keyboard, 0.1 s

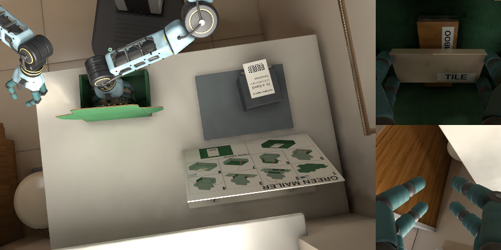R -502 1224 235, -44 81 -40, 86 24 -46, 29, tips 18 -23 131, 19 23 131, -19 23 131, -19 -22 131. L -233 1280 240, 2 99 -13, 100 0 10, 105, tips 19 60 132, 19 -61 132, -19 -60 132, -19 60 132. Base. Camera 2134, 0 99 12, 100 0 0

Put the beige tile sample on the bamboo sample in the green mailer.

R> x1 L> f3 x15
